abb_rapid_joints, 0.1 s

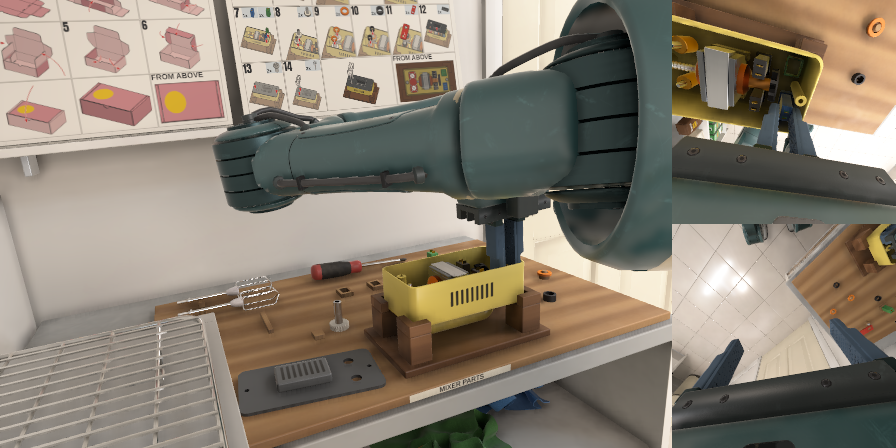R joints 133 15 -101 80 -49 98 -115, 416 -27 1236, 0 0 -100, 0 100 0, 110. L joints 77 68 -73 133 -90 94 94, 332 241 989, 1 -4 -100, 50 -87 4, 14. Torso joints 410. Base. Camera -270 352 1213, 95 18 -25, 16 -98 -9
T_ROB_R: MoveAbsJ [132.9,14.5,-100.9,80.5,-49.4,97.9,-115.2], vmax, fine, tool0;
T_ROB_R: g_MoveTo 110.0;
T_ROB_L: MoveAbsJ [77.3,67.9,-73.3,132.9,-89.9,94.4,94.1], vmax, fine, tool0;
T_ROB_L: g_MoveTo 13.8;
Set_torso [410.2];
Set_base [0.0,0.0,0.0];

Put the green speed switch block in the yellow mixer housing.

T_ROB_R: MoveAbsJ [132.9,14.6,-100.9,80.6,-49.4,97.8,-115.2], vmax, fine, tool0;
T_ROB_L: MoveAbsJ [81.0,67.9,-74.7,132.8,-87.5,95.0,94.3], vmax, fine, tool0;
T_ROB_L: g_MoveTo 25.8;
Set_base [0.1,0.0,0.0];
